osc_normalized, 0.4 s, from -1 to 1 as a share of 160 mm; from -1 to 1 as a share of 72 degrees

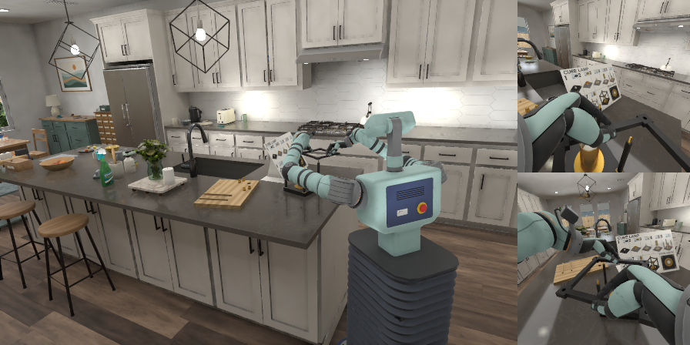R 563 2 273, -17 75 -64, 97 22 0, 1, tips 13 30 104, 13 49 105, 6 38 53. L 705 42 274, 17 -75 -64, -98 -22 -1, 1, tips 13 -29 104, 14 -48 106, 6 -38 52. Base. Camera -1031 932 786, 90 -29 -31, -33 -94 -6

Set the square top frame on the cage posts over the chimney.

[0.002, 0.001, -0.001, 0.000, 0.000, 0.000, 0.99, 0.000, 0.000, 0.000, 0.000, 0.000, 0.000, 0.000, 0.000, 0.000, 0.003, -0.001, 0.000, 0.000, 0.000, 0.000, 1.00, 0.000, 0.000, 0.000, 0.000, 0.000, 0.000, 0.000, 0.000, 0.000, 0.460, -0.386, 0.106]
